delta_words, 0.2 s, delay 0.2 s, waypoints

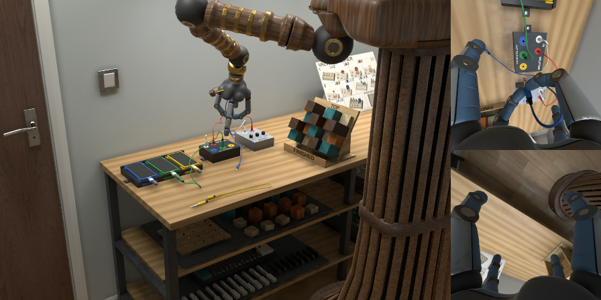R 885 655 2239, 0 100 0, -93 0 -38, 195, tips 0 -110 179, 109 0 179, 0 109 179, -109 0 179. L 19 760 2115, -10 97 20, -98 -13 16, 6, tips 0 12 162, 113 0 178, 0 -13 162, -113 0 178. Base. Camera 938, 0 39 92, 100 1 0

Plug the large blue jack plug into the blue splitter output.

R away 1 tipaway 0t500500500i500500500m500500500r500500500 L left 57 down 8 near 17 tipaway 1 tipleft 3 close 6t500492494i501500500m501513490r499500500 B500500500
